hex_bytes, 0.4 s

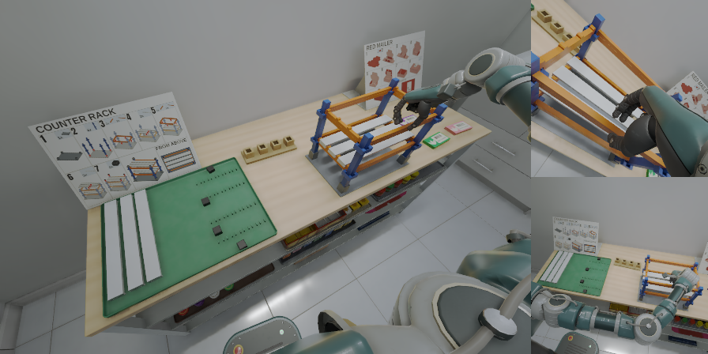R 439 415 538, 6 100 -3, -48 5 88, 25, tips 16 26 124, 23 67 125, 7 67 125, -10 39 64, -21 39 58. Base. Head -19 52. Camera 1531, 0 79 62, 100 0 0

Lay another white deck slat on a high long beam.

7F67E86C6800800800BC47F280980080080080080080080080180C80B803800816800800800800800
